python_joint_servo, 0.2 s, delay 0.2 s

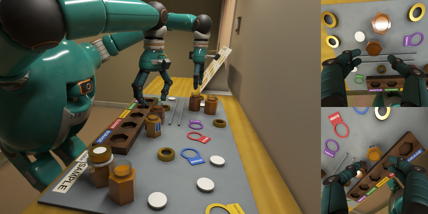R joints 131 57 -79 100 -69 93 23, 480 -81 139, 0 0 -100, -65 -76 1, 59, tips 0 -39 145, 12 37 147, -12 37 147. L joints 140 62 -105 79 -62 86 -49, 585 198 131, 0 0 -100, 0 -100 0, 59, tips 0 38 146, 12 -37 146, -12 -37 146. Torso joints 376. Base. Camera 664 -628 330, -26 90 -36, 96 29 2
right.servo_j([2.294, 0.993, -1.381, 1.747, -1.206, 1.631, 0.404])
right.gripper.move(0.059)
right.move_thumb(0.000, -0.039, 0.145)
right.move_index(0.012, 0.037, 0.147)
right.move_middle(-0.012, 0.037, 0.147)
left.servo_j([2.451, 1.075, -1.834, 1.377, -1.080, 1.496, -0.856])
left.gripper.move(0.059)
left.move_thumb(0.000, 0.038, 0.146)
left.move_index(0.012, -0.037, 0.146)
left.move_middle(-0.012, -0.037, 0.146)
torso.move(0.376)
base.move(0.000, 0.000, 0.000)

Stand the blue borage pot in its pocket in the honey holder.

right.servo_j([2.257, 0.992, -1.372, 1.764, -1.231, 1.618, 0.232])
right.gripper.move(0.060)
right.move_index(0.012, 0.038, 0.147)
right.move_middle(-0.012, 0.038, 0.147)
left.servo_j([2.442, 1.076, -1.835, 1.389, -1.087, 1.481, -0.849])
left.move_index(0.012, -0.038, 0.146)
left.move_middle(-0.012, -0.038, 0.146)
